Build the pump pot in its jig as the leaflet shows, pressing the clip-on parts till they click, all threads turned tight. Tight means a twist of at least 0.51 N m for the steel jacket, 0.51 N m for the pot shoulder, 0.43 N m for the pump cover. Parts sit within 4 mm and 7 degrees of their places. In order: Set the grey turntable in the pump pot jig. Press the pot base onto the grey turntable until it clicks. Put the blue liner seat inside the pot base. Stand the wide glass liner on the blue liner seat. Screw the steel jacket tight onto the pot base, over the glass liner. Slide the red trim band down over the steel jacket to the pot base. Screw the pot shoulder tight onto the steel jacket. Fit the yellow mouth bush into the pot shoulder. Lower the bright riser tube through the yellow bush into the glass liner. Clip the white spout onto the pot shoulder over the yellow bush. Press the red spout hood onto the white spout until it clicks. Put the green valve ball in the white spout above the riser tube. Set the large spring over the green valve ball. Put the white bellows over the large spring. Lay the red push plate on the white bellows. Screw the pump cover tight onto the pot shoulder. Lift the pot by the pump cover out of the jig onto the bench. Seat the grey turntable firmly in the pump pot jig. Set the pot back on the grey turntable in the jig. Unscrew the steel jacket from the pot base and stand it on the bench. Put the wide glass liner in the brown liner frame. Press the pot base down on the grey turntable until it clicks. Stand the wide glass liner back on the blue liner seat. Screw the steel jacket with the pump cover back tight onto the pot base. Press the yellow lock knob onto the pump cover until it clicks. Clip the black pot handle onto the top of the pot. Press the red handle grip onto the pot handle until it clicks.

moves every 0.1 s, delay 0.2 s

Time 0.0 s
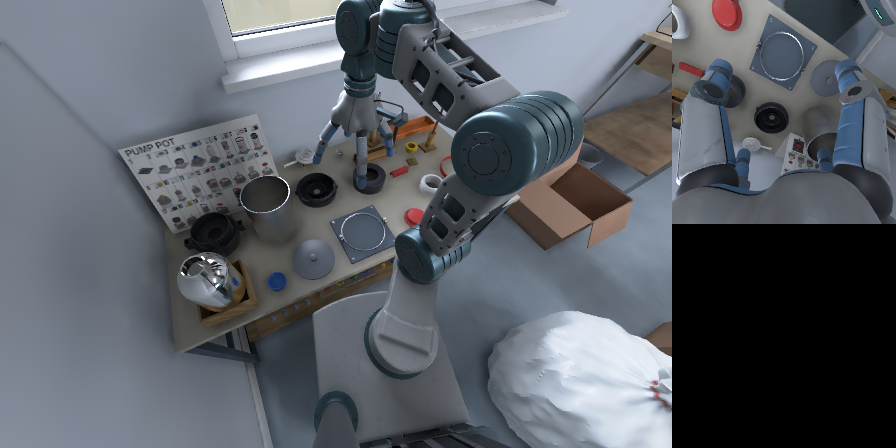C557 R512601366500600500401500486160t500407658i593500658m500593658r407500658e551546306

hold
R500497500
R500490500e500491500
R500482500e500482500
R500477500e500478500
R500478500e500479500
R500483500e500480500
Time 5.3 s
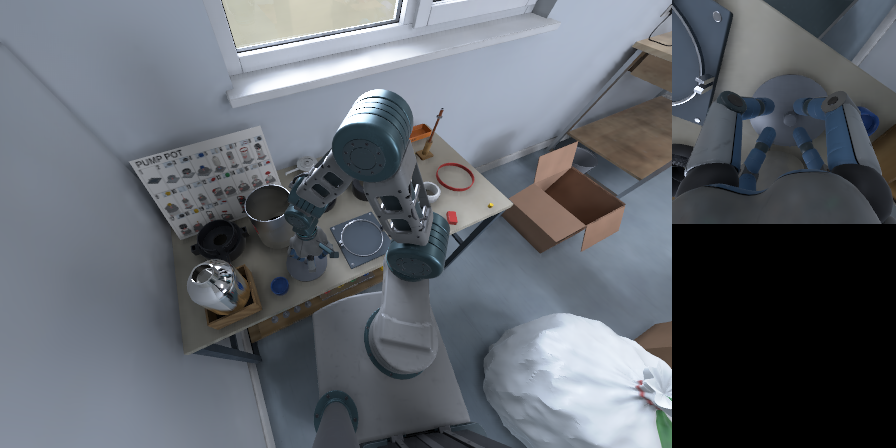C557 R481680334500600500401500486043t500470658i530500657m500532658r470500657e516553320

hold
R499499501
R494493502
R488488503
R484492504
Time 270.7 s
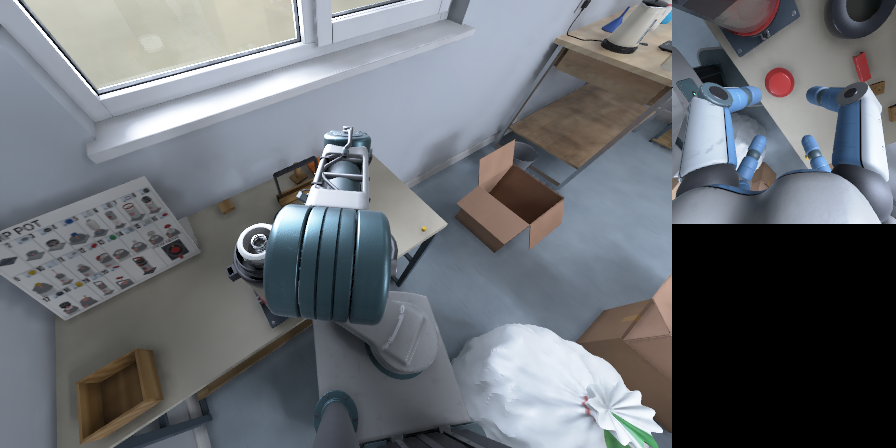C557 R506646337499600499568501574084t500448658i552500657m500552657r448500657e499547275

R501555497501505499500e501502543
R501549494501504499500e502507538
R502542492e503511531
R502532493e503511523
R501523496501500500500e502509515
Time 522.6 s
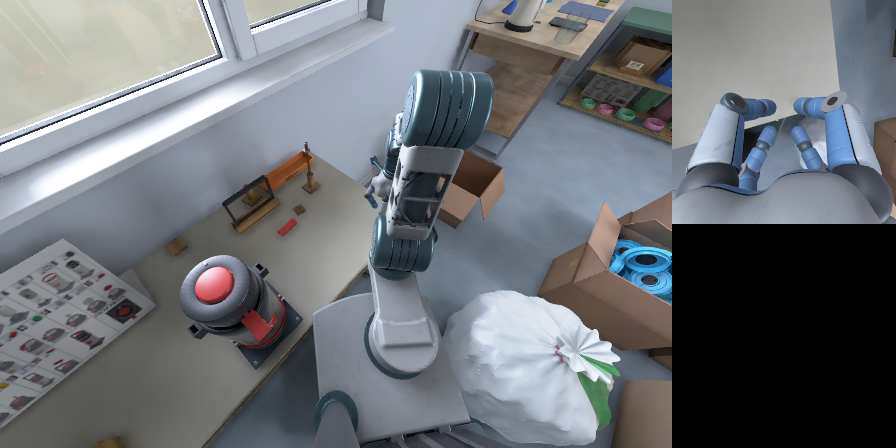C557 R546670373499600499596501472036t500474658i528500658m500528658r472500658e539549329

R513526498
R507520499m500499500r501500500
R503511500i499500500
hold
hold
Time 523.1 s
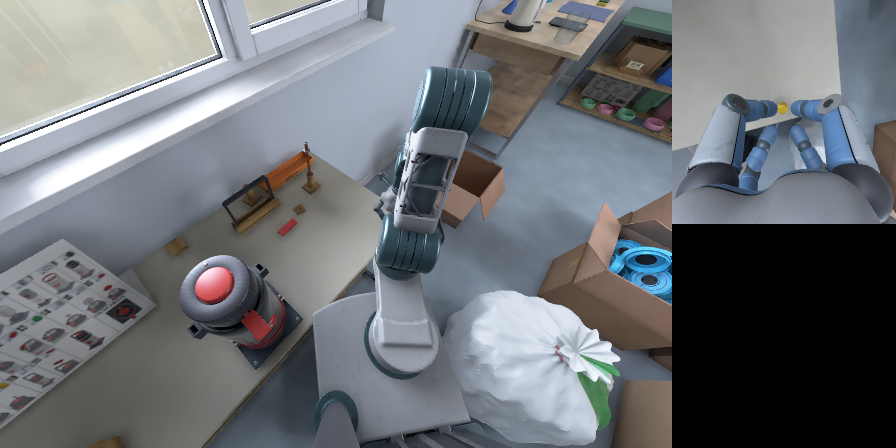C557 R552684373500600500596500473032t500475658i526500658m500526657r474500658e545554340

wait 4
R499500500
hold
hold
hold
R500510498
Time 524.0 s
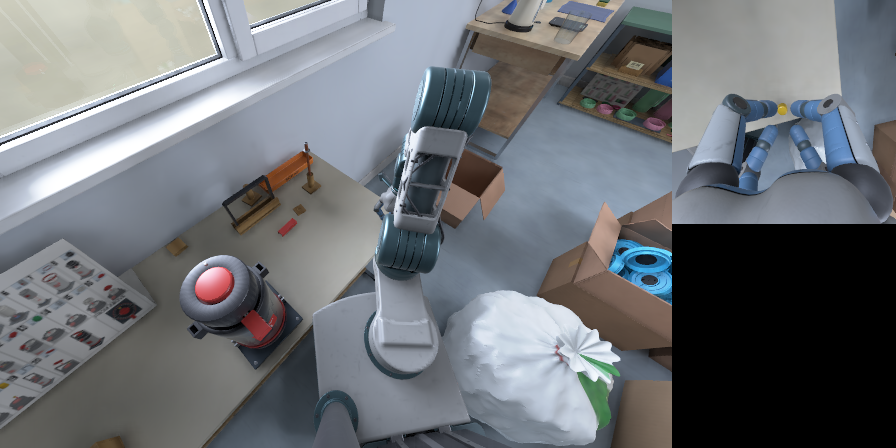C557 R552683373500600500596500473032t500475658i525500658m500525657r474500658e545554340

R499520496
R499522498
R500517499
R500509500
R500503500
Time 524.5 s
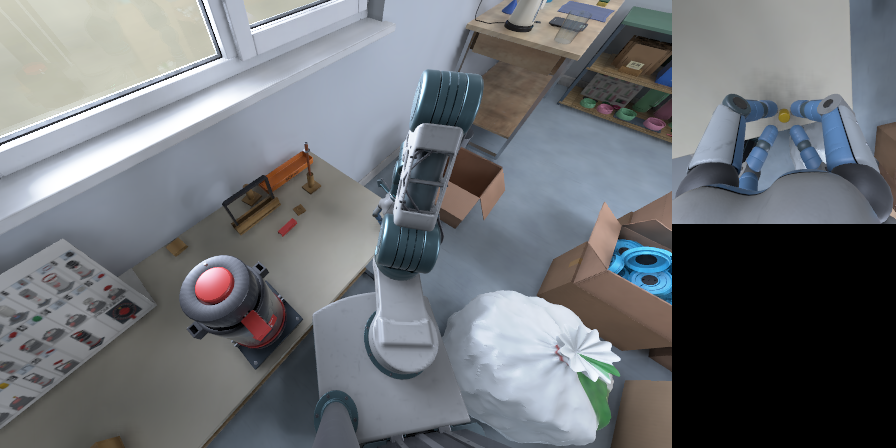C557 R552692372500600500596500473032t500475658i525500658m500525657r474500658e546559347

hold
hold
Rt500506500i494500500m500495500r505500500
hold
Rt500506500i494500500r505500500
Rt500506500i494500500m500495500r505500500
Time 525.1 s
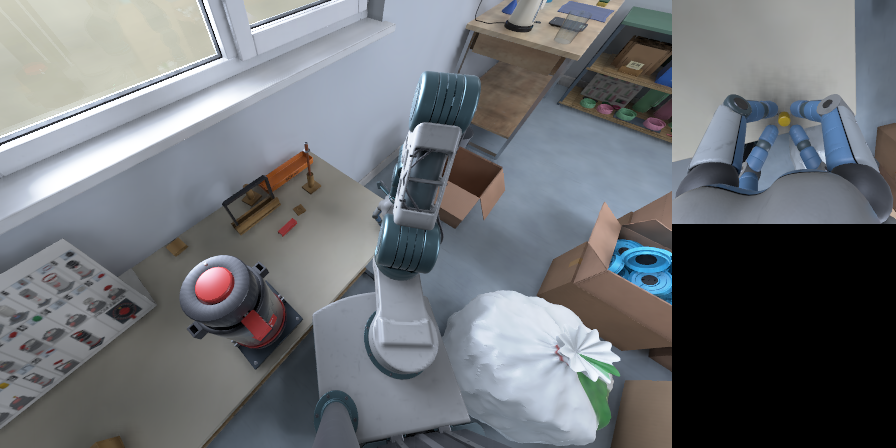C557 R552692372500600500596500473025t500479658i522500658m500522657r477500658e546559348

Rt500506500i494500500m500495500r505500500
Rt500506500i494500500m500495500r505500500
Rt500506500i494500500m500495500r505500500
Rt500502499i497500499m500498499r502500499
Rt500509494i487500492m500487493r512500493
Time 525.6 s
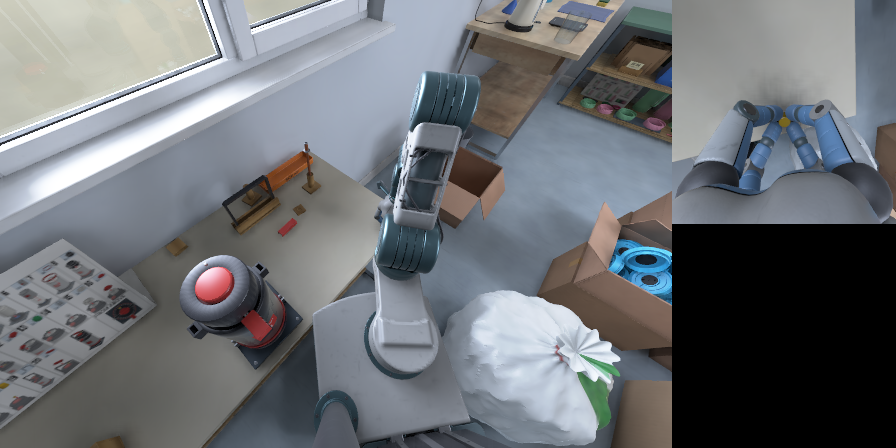C557 R552692372500600500596500473014t500485659i516500659m500518658r483500658e546559348

Rt500516490i476500485m500476486r523500486
Rt500521487i470500479m500470480r529500481
Rt500519489
Ri471500481
Ri472500481
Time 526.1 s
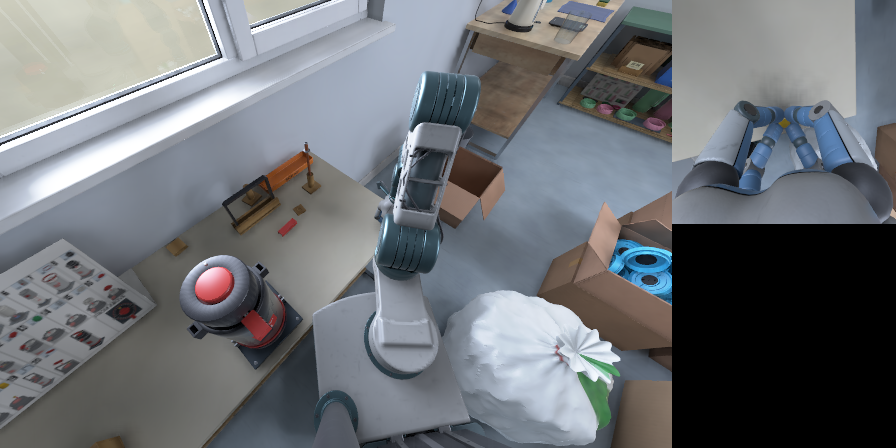C557 R552692372500600500596500473010t500487657i514500657m500517657r485500657e546559348

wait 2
R496487499
R491474497500499500500
R480468493500497500500
R470467490500494500500
R464468488499491500500e478483460
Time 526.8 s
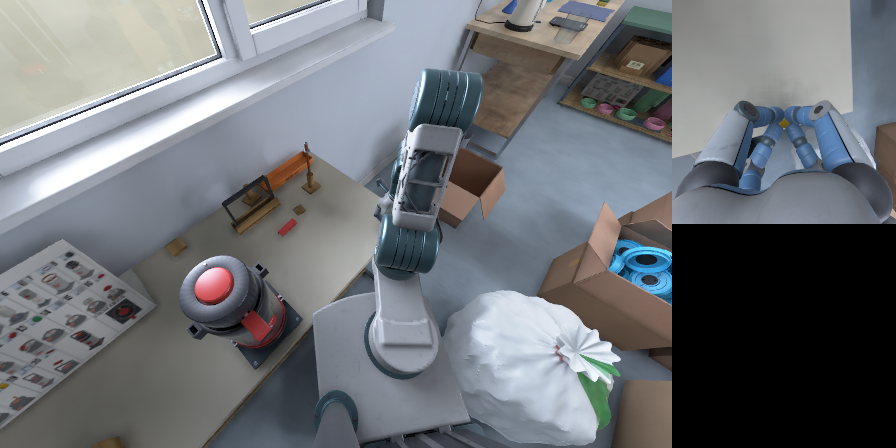C557 R549685371500600501596500474010t500487657i514500657m500517657r485500657e542553339

R462469486499488500500e477487460
R465474487499487500500e470491463
R468478489499488500500e468494468
R468479489499487500500e471496469
R466476489500486501500e475497466
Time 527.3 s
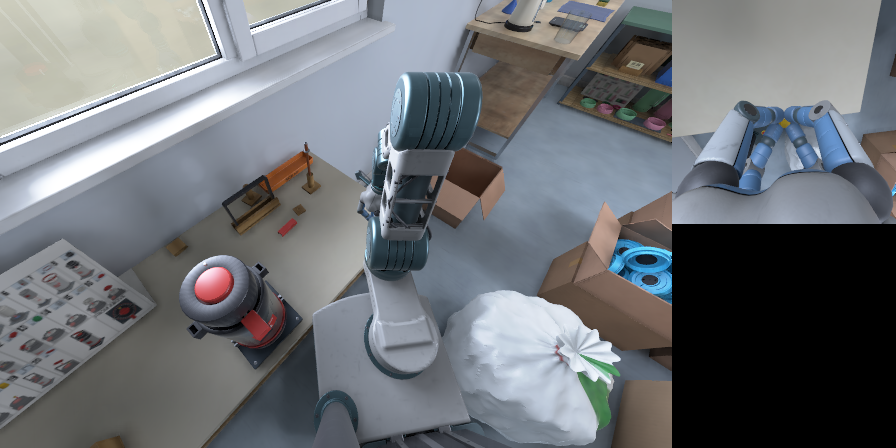C557 R530669364500600500600500493010t500487657i514500657m500516657r485500657e527547319

R461473487500484500500
R459472485499483500500
R460473484499483500500
R461473483499483500500
R460473482499483500500
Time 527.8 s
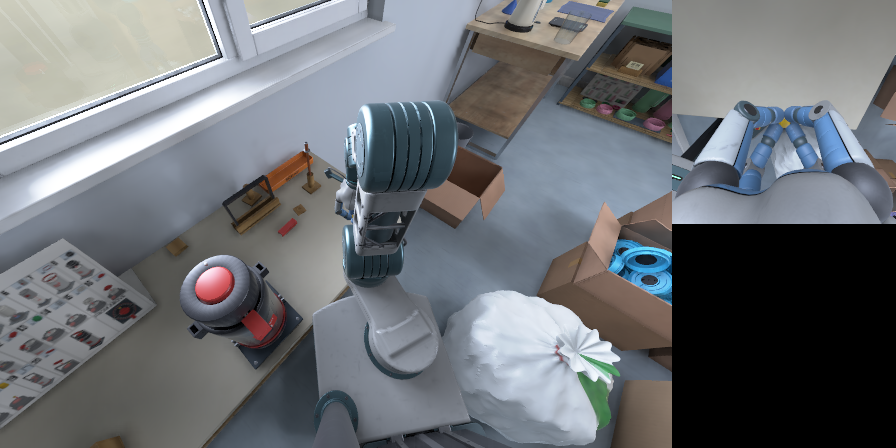C557 R511655358500600500598500521010t500487657i514500657m500516657r485500657e518546299

R461472481499483500500
R463472479499483500500
R463472478500484501500
R463472477500484501500
R464472475499483500500
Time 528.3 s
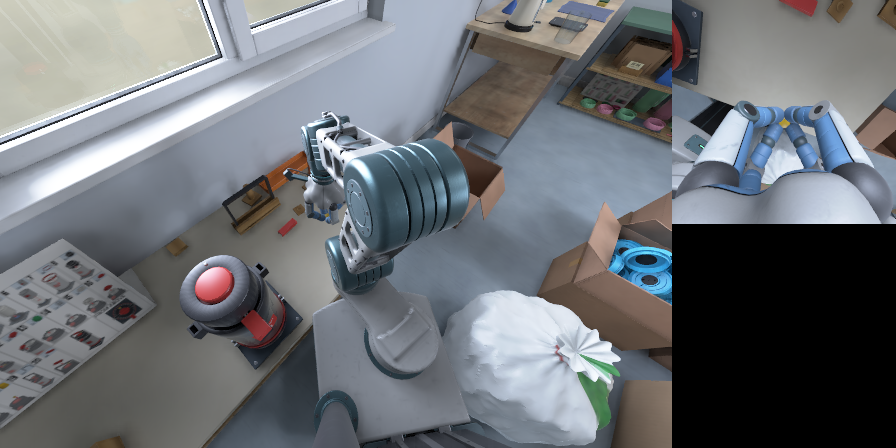C557 R490640347500600500586500550010t500487657i514500657m500516657r485500657e517548285

R466473475499483500500
R467473474499483500500i472501482r528501482
R467472472499483500500
R468472471499483500500
R469473470500483500500t500518490i472501482m499470480r528501482
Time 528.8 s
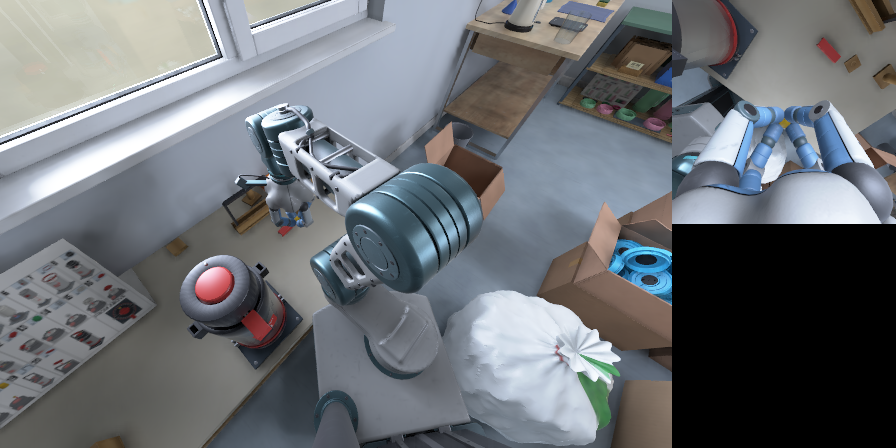C557 R471625333500600500567500574010t500487657i514500657m500516657r485500657e518549279

R470473469500484500500i472501482r528501482
R470473469499484500500i472501482r528501482
R470474469499483500500i472501482r528501482
R472476470499485500500i472501482r528501482
R477481475500489500500i472501482r528501482
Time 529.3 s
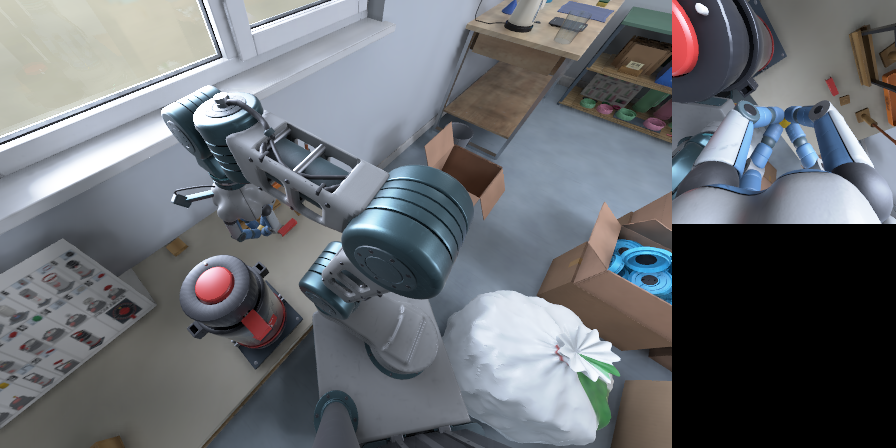C557 R455610317500600500541500591010t500487657i514500657m500516657r485500657e516548279

R481486481500493500500i472501482r528501482e491497505
R484489484500494500500i472502482m499470480r528501482e494498511
R483489482500495500500i472502482m499470480r528502482e491498509
R479490478500496500500i472502482m499470480r528502482e486498502
R479495478500497501500i472502482m499470480r528502482
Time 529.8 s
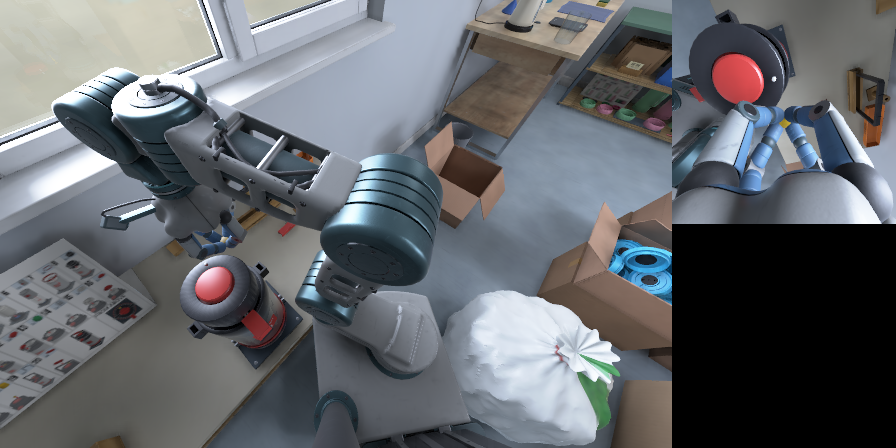C557 R444601304500600500524500597010t500487657i514500657m500516657r485500657e510547282

R486506484i472502482m499470480r528502482
R494510493i472502482m499470480r528502482
R499506498500500500500i472502482m499470480r528502482
Ri472502482m499470480r528502482
R500500500i472502482m499470480r528502482
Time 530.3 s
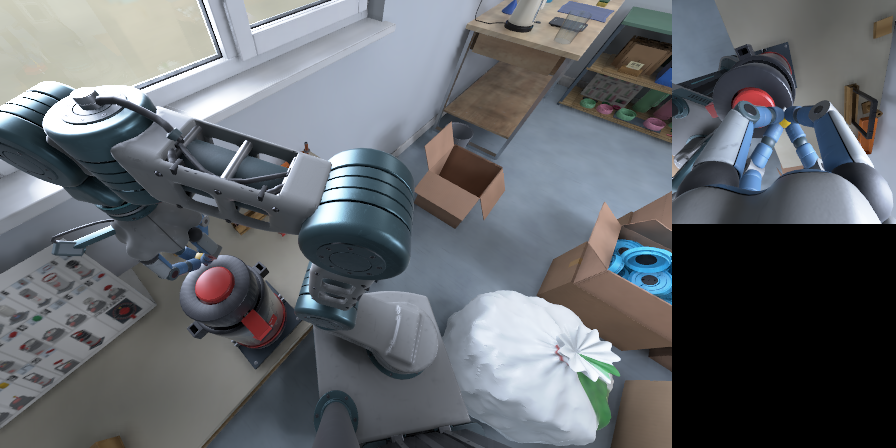C557 R436602297500600500521500598010t500487657i514500657m500516657r485500657e506546281

Ri472502482m499470480r528502482
Ri472502482m499470480r528502482
R499500500500499500500i472502482m499470480r528502482
R498502500t500517490i472502482m499470480r528502482
R499504500i472502482m499470480r528502482
R500505500i472502482m499470480r528502482e500500496
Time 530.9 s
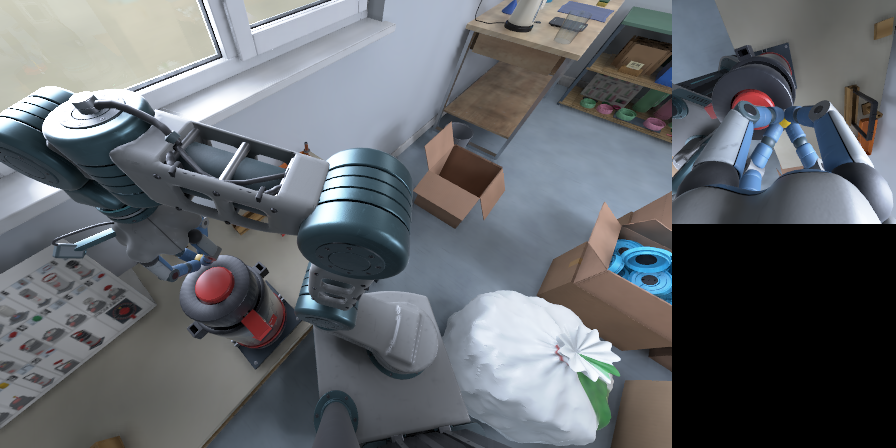C557 R436602297500600500520500598010t500487657i514500657m500516657r485500657e506546281

R501505500i472502482m499470480r528502482
R500505499i472502482m499470480r528502482
R500505500i472502482m499470480r528502482
R500505501i472502482m499470480r528502482
R500504500i472502482m499470480r528502482
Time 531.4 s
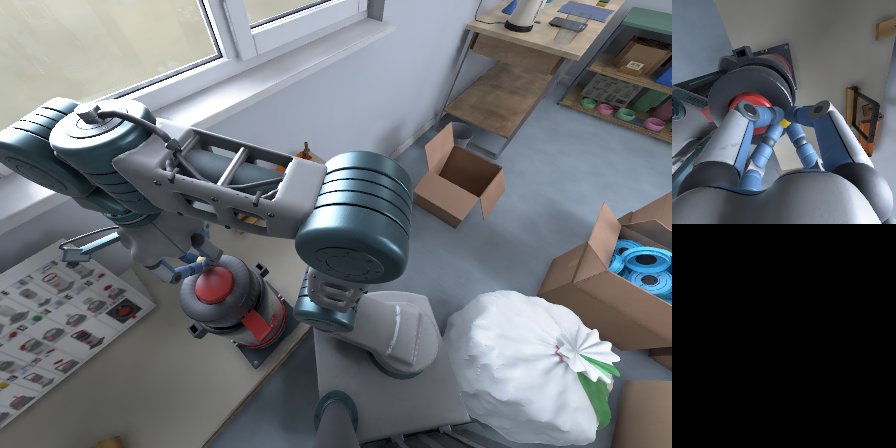C557 R436605296500600500520500598010t500487657i514500657m500516657r485500657e506546280

R500504500i472502482m499470479r528502482
R500505500i472502482m499469479r528502482
R500504500i472502482m499470480r528502482
R500500500i473502482m499470480r528502482
Ri473502482m499470480r528502482
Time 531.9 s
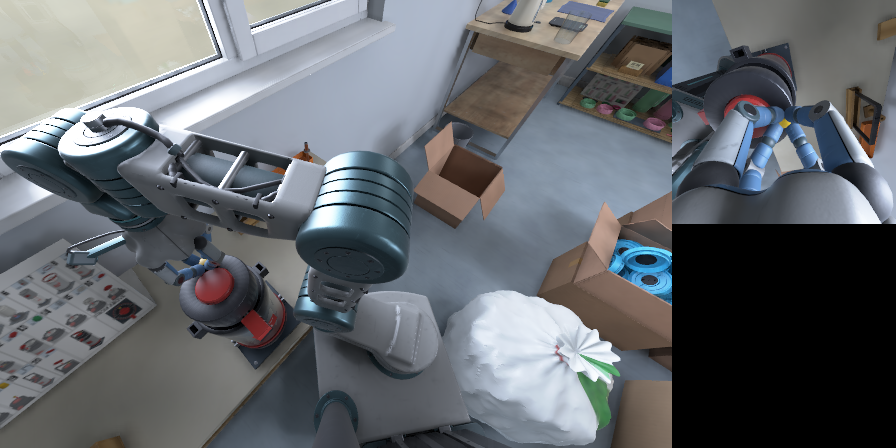C557 R435607297500600500520500598010t500487657i514500657m500516657r485500657e506546280

Ri472502482m499470480r528502482
Ri473502482m499470480r528502482
Ri473502482m499470480r528502482
Ri473502482m499470480r528502482
Ri473502482m499470480r528502482
R501501500i473502482m499470479r528502481
R501503500i473502482m499470479r528502481
R501504499i473502482m499470480r528502482
R501506499i472502482m499470480r528502482
Ri472503482m499470480r528502482
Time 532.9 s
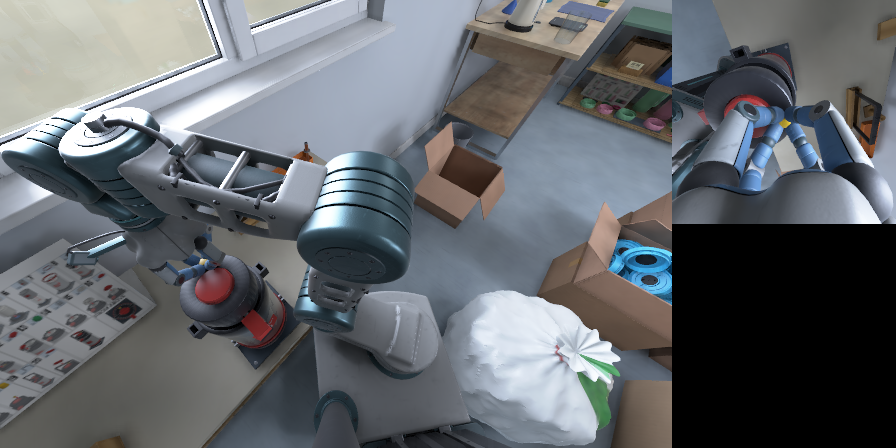C557 R436607297499600500520500598010t500487657i514500657m500516657r485500657e506546280

R501507499i472503482m499470480r528502482
R500507499i472503482m499470480r528503482
Ri472503482m499470480r528503482
Rt500519489i471500481m500472482
hold
R500505500
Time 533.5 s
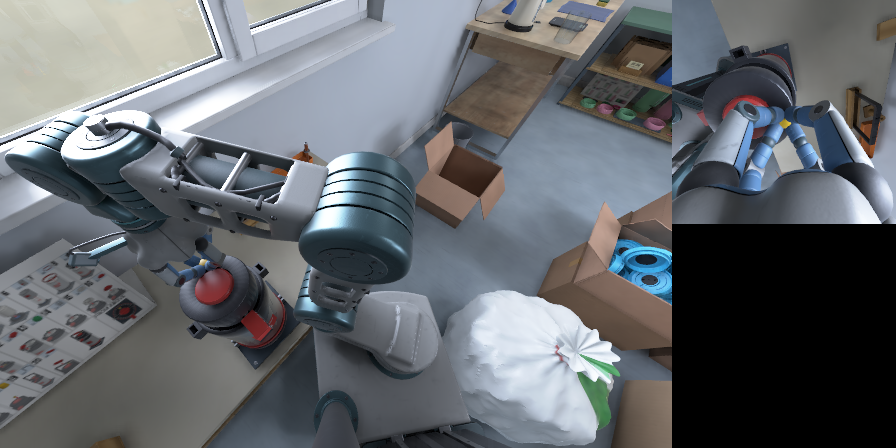C557 R435607296499600500520500598010t500487657i514500657m500516657r485500657e506546280

R500503500
R500501500
R500500500
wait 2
Rt500512493i481500488m500481489r519500489
R500500500t500503499i495500498m500495498r505500498
Rt500498500i502500500m500502500r498500500
Rt500496500i503500500m500503500r496500500
Rt500496499i504500499m500504499r496500499
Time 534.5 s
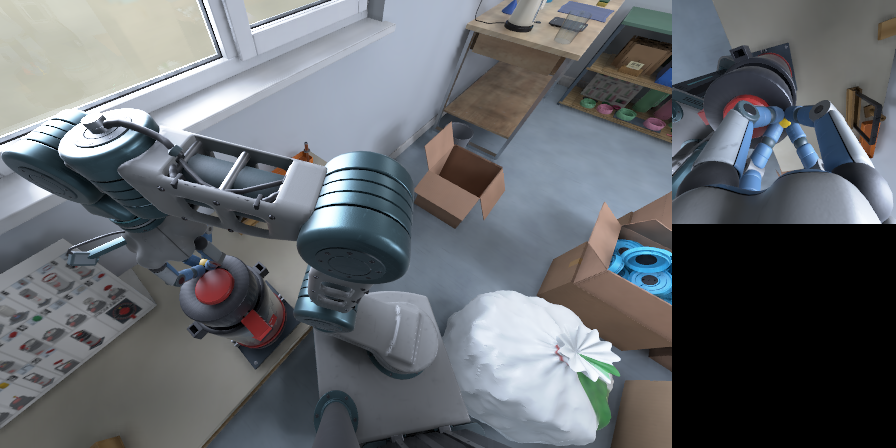C557 R436607296500600500520500598013t500486657i515500658m500518657r483500657e506546280

Rm500503500
Ri502500500m500501500
Rm500498500
R500498500m500498500r498500501
R500491500
R500485501t500499500i501500500r499500501
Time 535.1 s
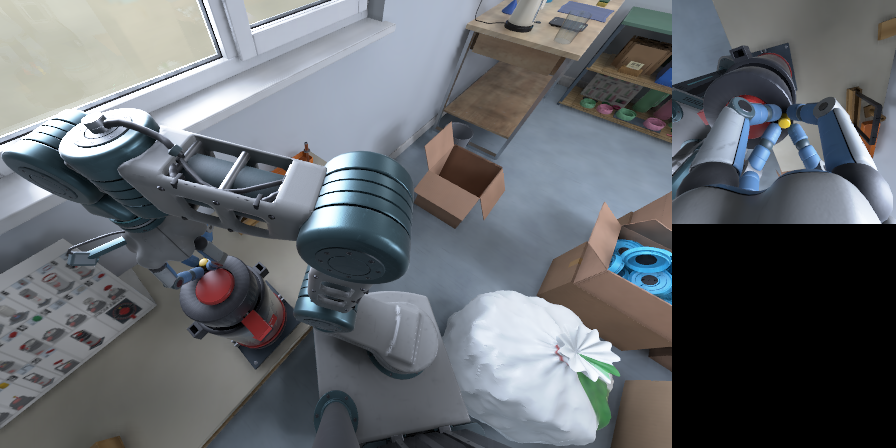C557 R436607296500600500520500598019t500482656i519500657m500520657r481500656e506546280

R500485501t500498501r501500501
R500489500m500501501r501500501e500500506
Ri501500500
R501498500
Rt500499500
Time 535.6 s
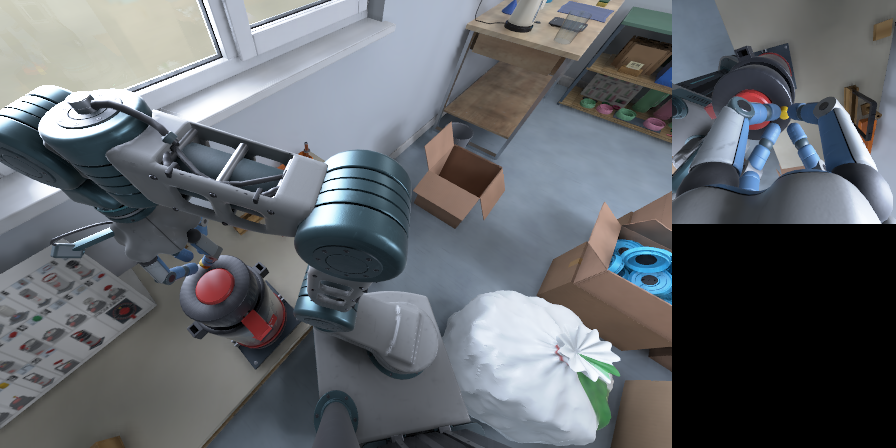C557 R436601297500600500520500598021t500480657i520500657m500520657r480500657e506546282

R500500500
R498499504t500492500i508500500m500508500r492500500
R492496514500498500500t500480500i520500500m500520500r480500500
R486496525500493500500r480500500
R479505537500484500500
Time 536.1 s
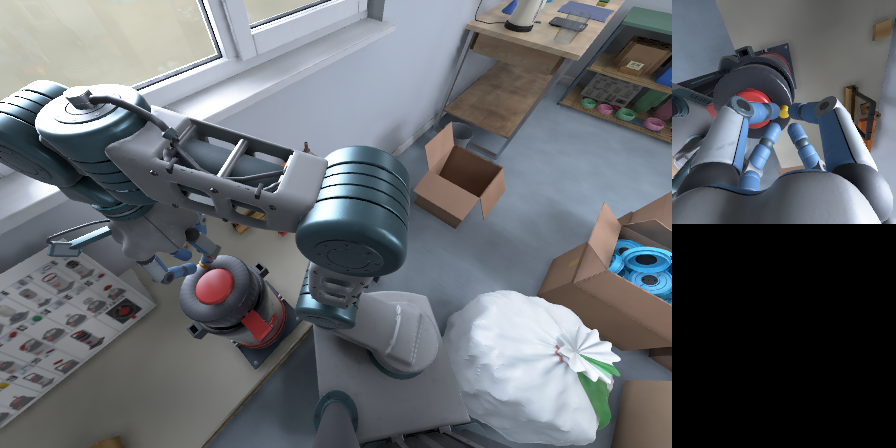C557 R435600298500600500519500598029t500476657i523500657m500524658r477500658e504546283

R475515544500476500500
R474521548500470500500
R475523549500467501500e470506527
R478524549500466501500
R482525550501466501500
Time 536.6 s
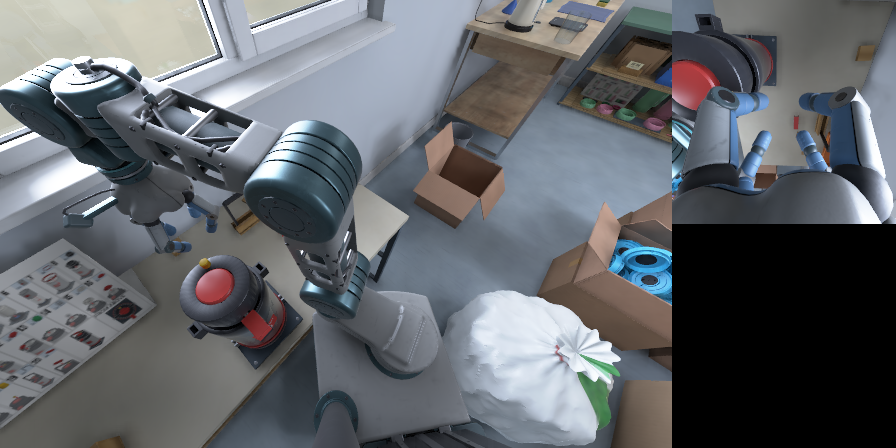C557 R423606319501600499480501598062t500460657i540500657m500540658r459500658e488547296

R486525552501466501500
R491525553501466501500
R497525553500466501500
R502525553500467501500
R506525554501467501500
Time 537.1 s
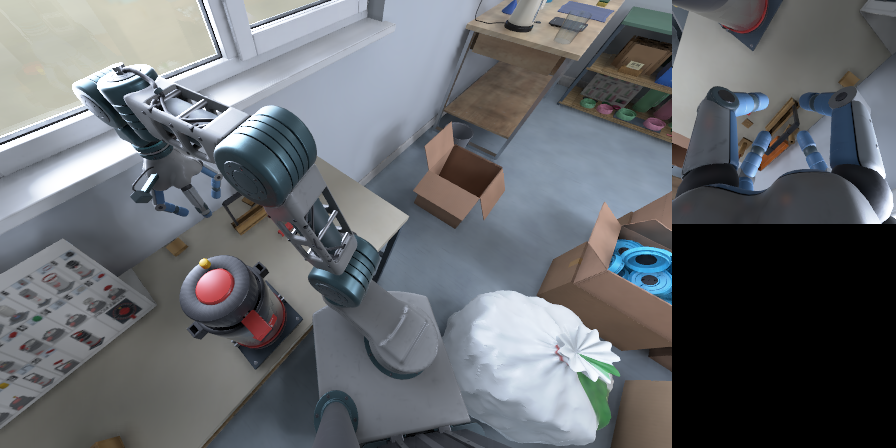C557 R416620347501600499426501567062t500460657i540500657m500541658r459500658e478555314

R509525553501467501500
R511526551501467501500
R511527548501471500500
R509527540501479500500
R506526529501488501500
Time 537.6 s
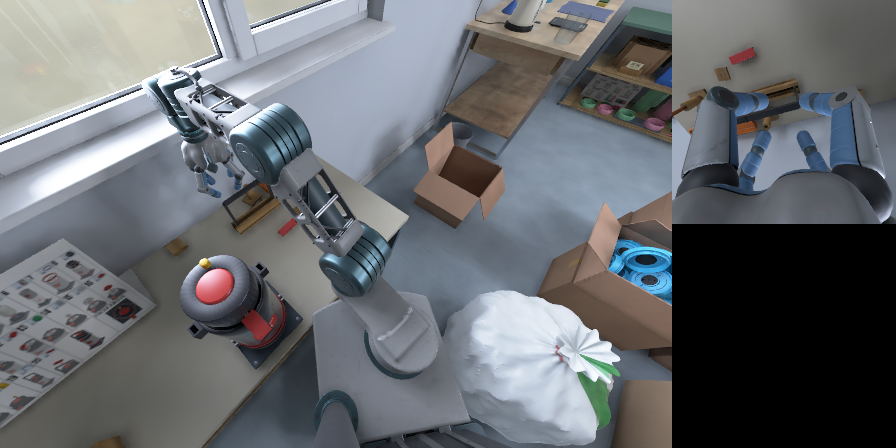C557 R420633375500600499401501512062t500460657i540500657m500541658r459500658e475566331

R504524517501494501500
R502519508
R499510502
hold
hold
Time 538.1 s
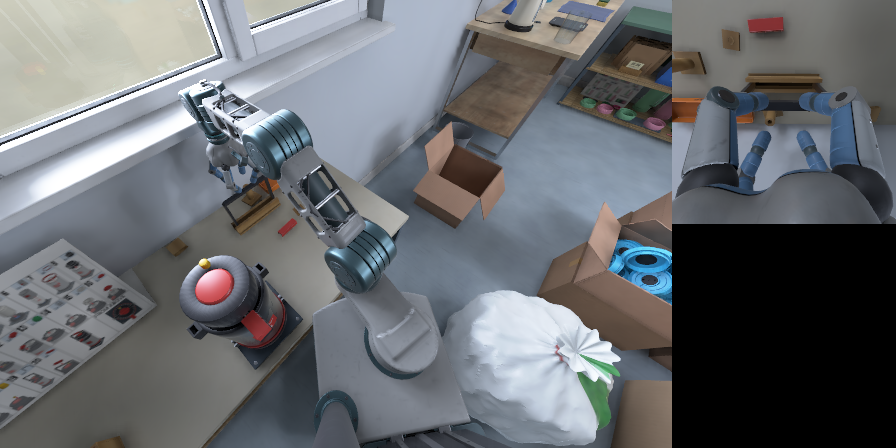C557 R422646386500600500400500495062t500460657i540500657m500541658r459500658e475572338

hold
R502510499
R503520498
R502522499
R501517500
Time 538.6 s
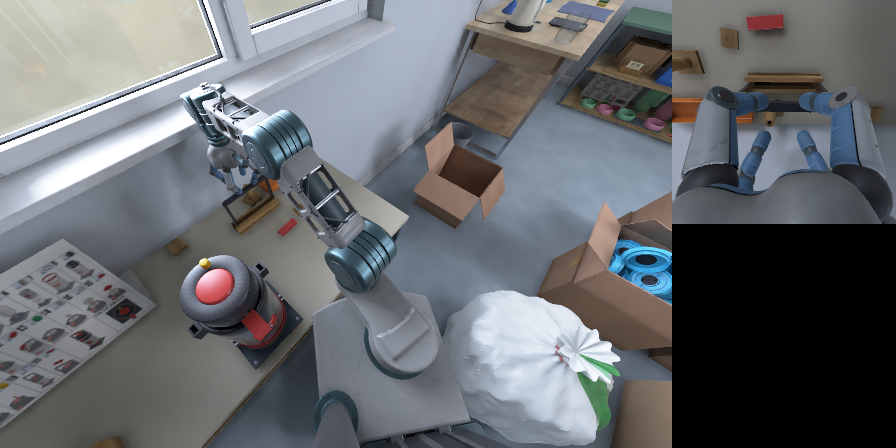C557 R423649386500600500400500495062t500460657i540500657m500540658r459500658e475572338

R500510500500499500500
hold
R500500500500500500500
hold
Rt500506500i494500500m500493500r507500500
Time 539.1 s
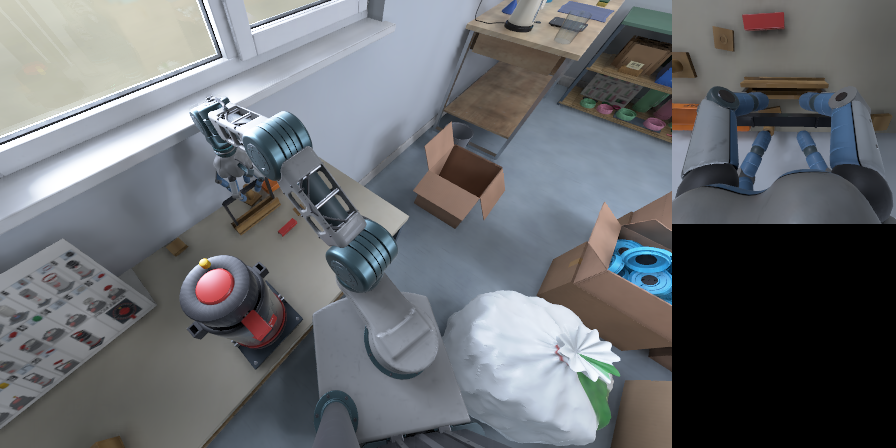C557 R423655386500600500400500495062t500460657i540500657m500541658r459500658e475573338

Rt500512500i488500500m500487500r513500500
Rt500512500m500487500r513500500
Rt500512500i488500500m500487500r513500500
Rt500512500i488500500m500486499r513500499
Rt500512500i488500500m500487499r513500499
Rt500510500i488500500r513500500
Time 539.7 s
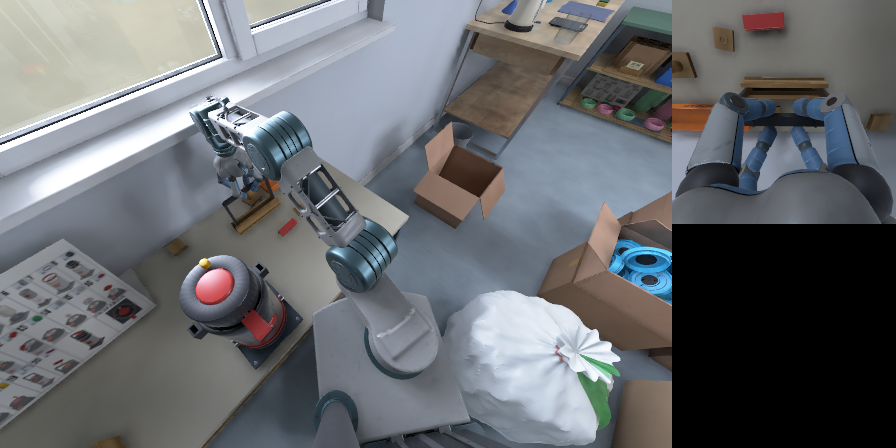C557 R423655386500600500400500495029t500476658i526500658m500524658r476500658e475573338

Rt500506497i493500496m500491495r508500496
Rt500516490i478500486m500475485r524500485
Rt500525483i464500474m500461472r537500472
Rt500527482i461500472m500459470r540500470
Ri463500473m500461471r538500471
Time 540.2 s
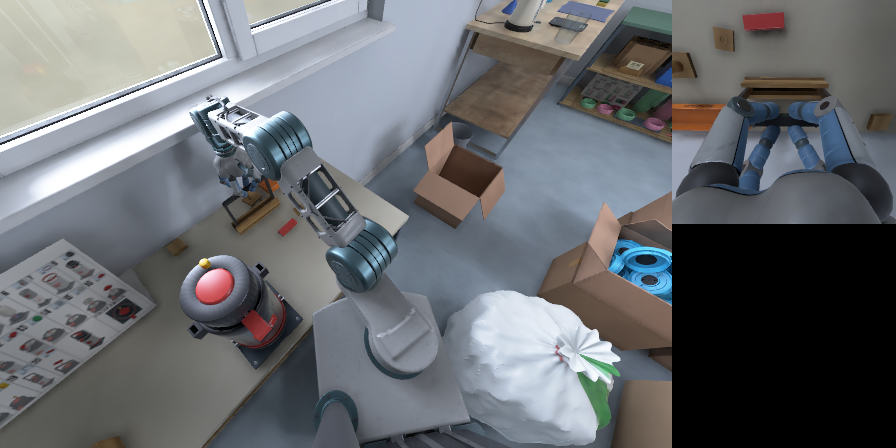C557 R423655386500600500400500495021t500480657i520500657m500520657r480500657e475573338

Rr538500472
Rt500525484
hold
R500497500
R500487500
R500474499
R500463493
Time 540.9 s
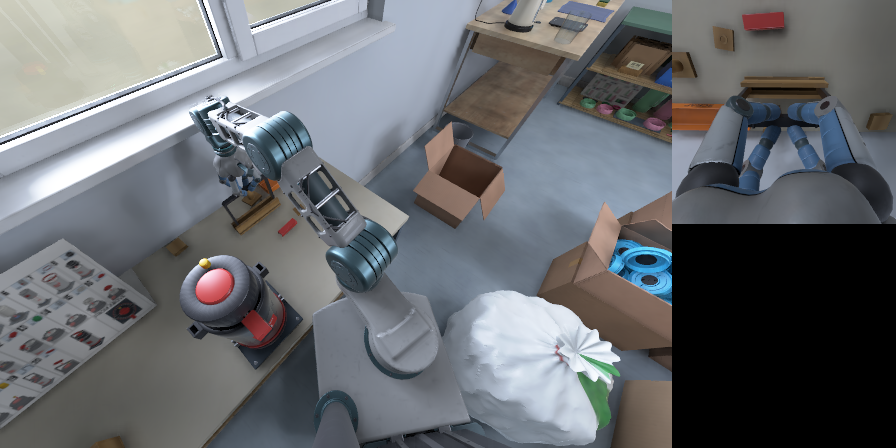C557 R423653386500600500400500495020t500480656i520500657m500520657r481500657e475572338

R500457486
R500459476
R500464466
R500468460500499499500
R500469459
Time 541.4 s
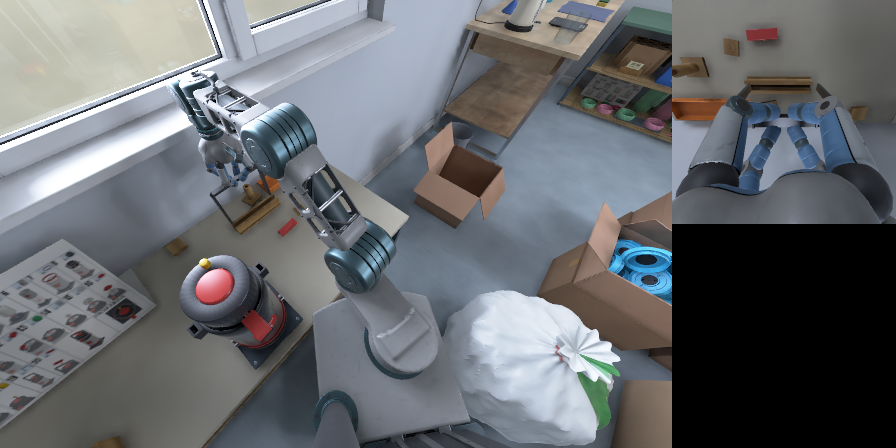C557 R423633376500600500400500495020t500480656i520500656m500520657r481500657e479563330

R499470458499499500500
R500471458499499500500
R500471458
R499472457500499499500
R500472457499499499500
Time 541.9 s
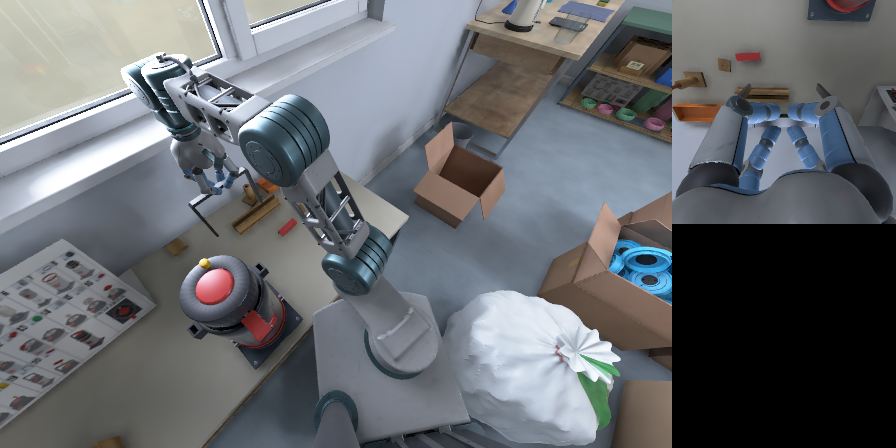C557 R422616354500600501400500493020t500480656i520500656m500520657r481500657e484554316

R500472456
R500472457499499500500
R500473457500499500500
R501473457
R502473457500499499500
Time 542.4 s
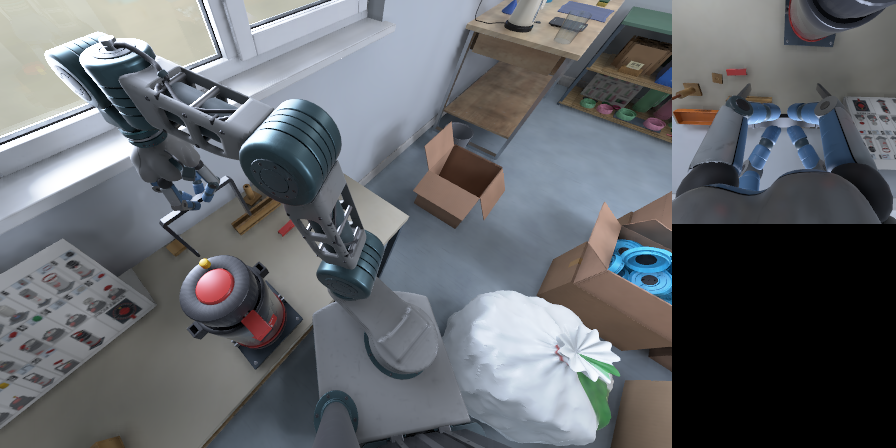C557 R422602330500600500400500491020t500480656i520500656m500520657r481500657e489549304

R502473456
R503474456500499500500t500525486
R508477456
R513480457499499500500e509497480
R521489463e519497483
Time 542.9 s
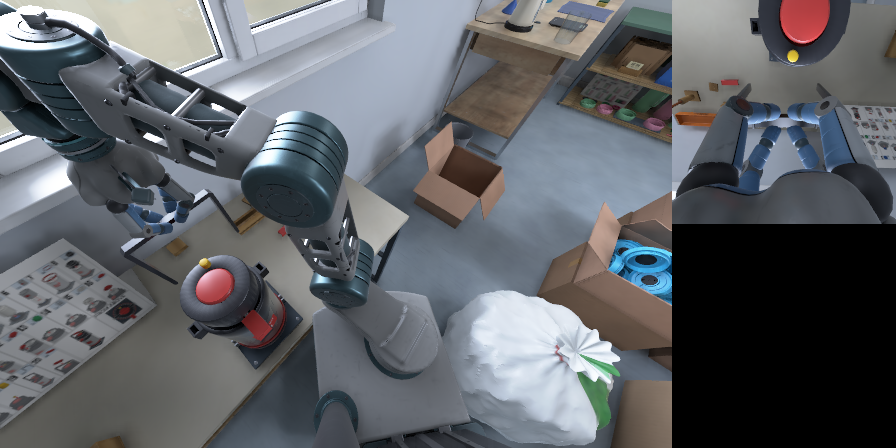C557 R424588307500600501400500490020t500480656i520500656m500520657r481500657e492547295

R527497470e528497489
R531501476e531498496
R530501478e528500500
R524501481
R518501485
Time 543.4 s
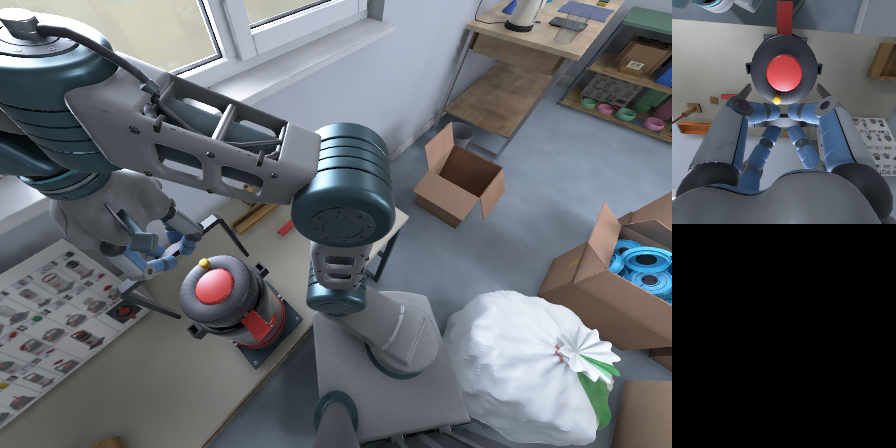C557 R438585291499600501401500490020t500480656i520500656m500520657r481500657e506546290

R510501492
hold
R500500501500500499500
hold
hold
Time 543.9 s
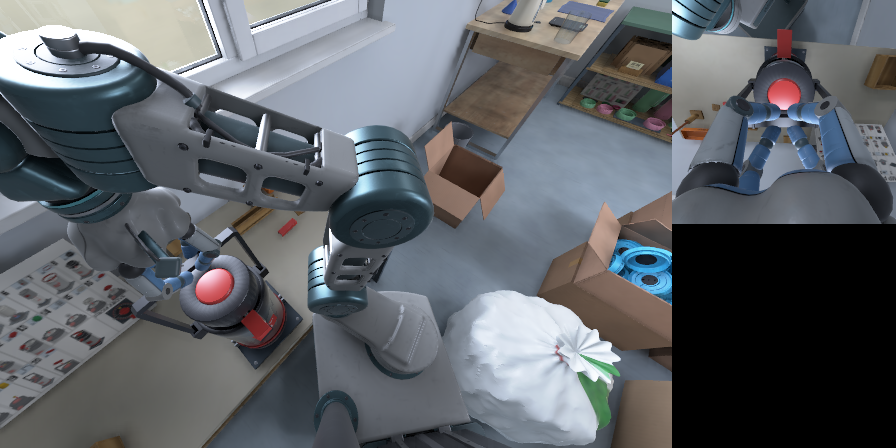C557 R443586287500600500401500490020t500480656i520500656m500520657r481500657e510547289

R501504500500500501500t500524486m499461472r538500471
R502508500500501502500
R502505500500501502500
R501501500
hold
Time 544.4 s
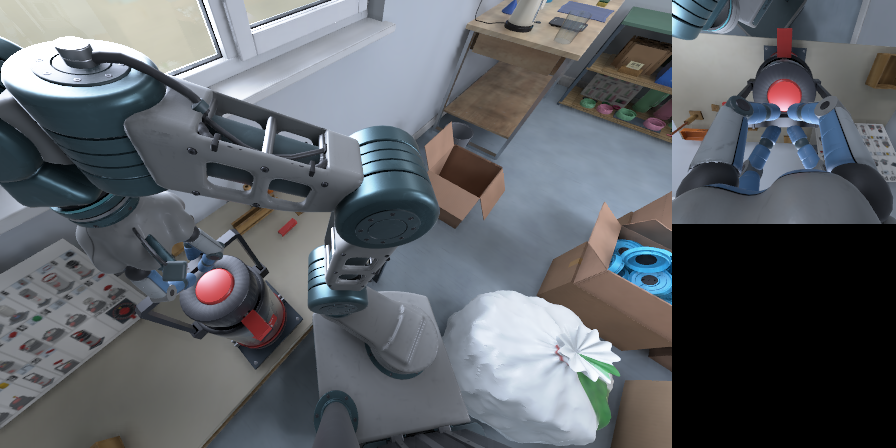C557 R443588287498600501400498490021t500480656i520500656m500520657r481500657e513547290

hold
R500500500
R499501500
R499502501
R500503501m499461471
R500505500
R500505500
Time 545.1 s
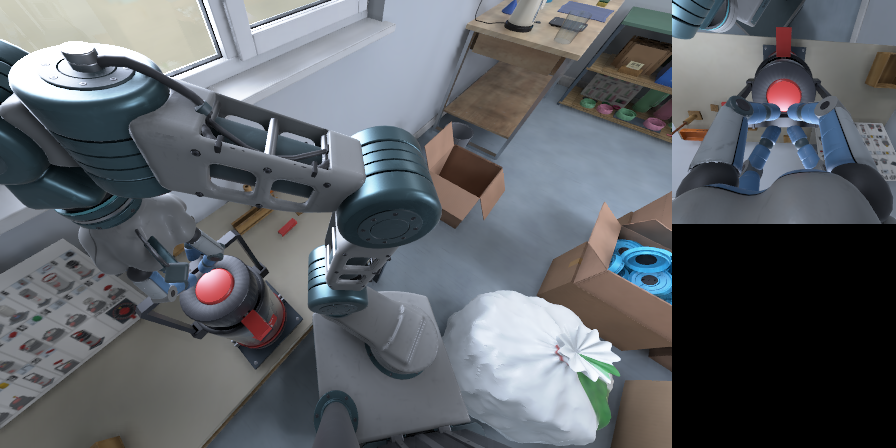C557 R443589287498600501400498490021t500480656i520500656m500520657r481500657e513547290

R500505500
R501505500
R501505500
R501505500
R501506500
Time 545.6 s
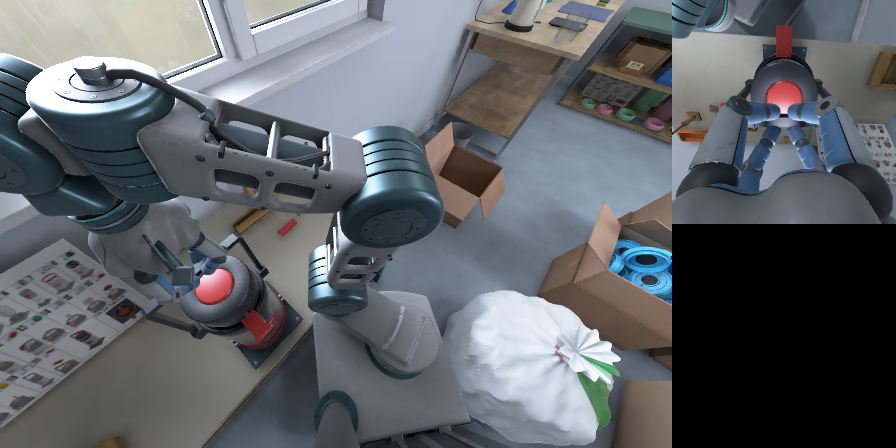C557 R443592287498600501400498490021t500480656i520500656m500520657r481500657e514547290

R501506499
R500505499
R500505500
R500505500
R500500500
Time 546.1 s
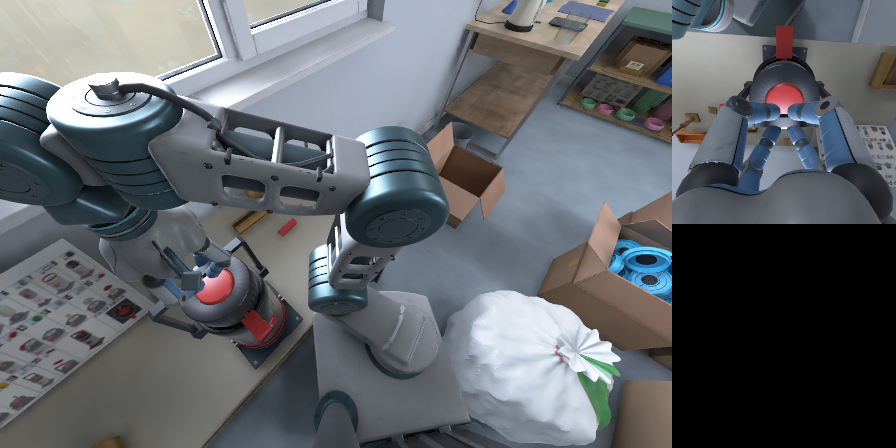C557 R443595286498600501400498490021t500480656i520500656m500520657r481500657e515547290

hold
R500500500
Rm499461471
Rm499461471
Rm499461471
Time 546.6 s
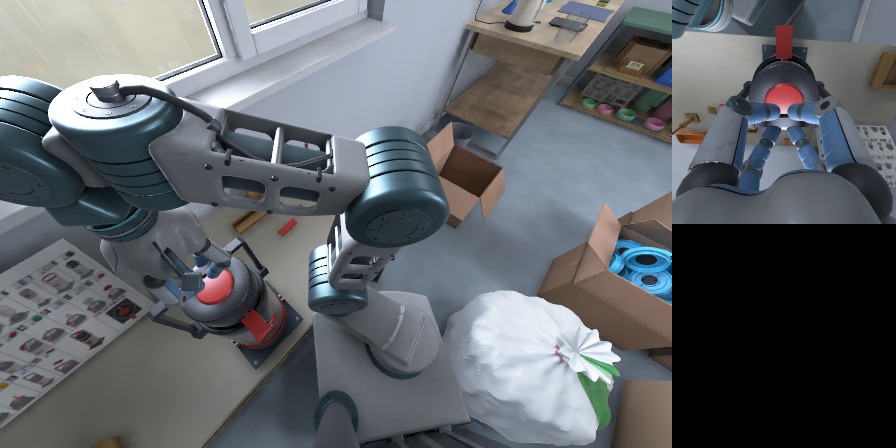C557 R443595286498600501400498490020t500480656i520500656m500520657r481500657e515547290

Rm499461471
R500502500m499461471
R500504500m499461471
R500506500m499461471
R500507500m499461471r539500471
R500509500500500500500m499461471
R500510501t500526485m500461472r537500473
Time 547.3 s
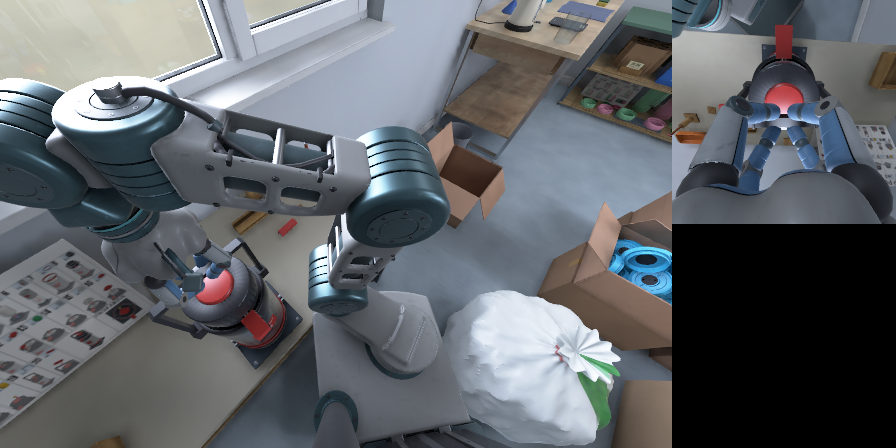C557 R443595286497600501400497490020t500480656i520500656m500519657r481500657e515547290

hold
R500509500
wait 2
R500507500
R500504500
R500502500
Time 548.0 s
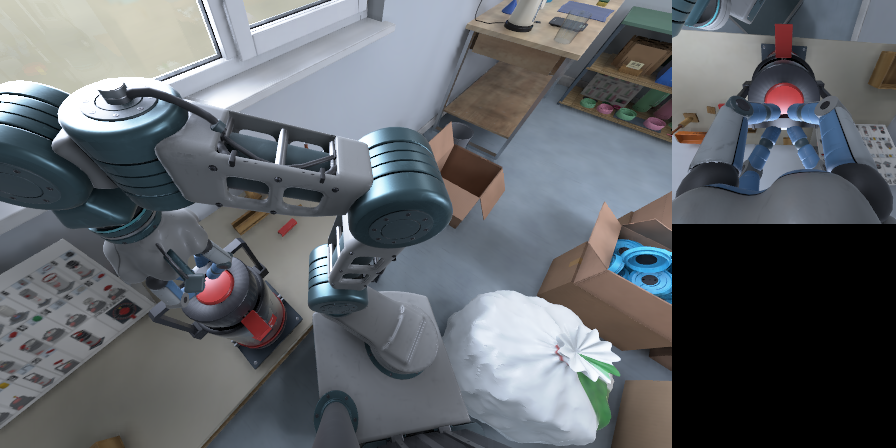C557 R443595286497600501400497491020t500480656i520500656m500519657r481500657e515547290

R500500500
hold
R500500500
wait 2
Rt500516491i476500486m500475485r525500485
Rt500503499i496500498m500495498r504500498
Rt500498500i502500500m500502500r498500500
Rt500496500i503500500m500503500r497500500
Rt500492500i508500500m500509500r492500500
Rt500486500i514500500m500514499r486500500
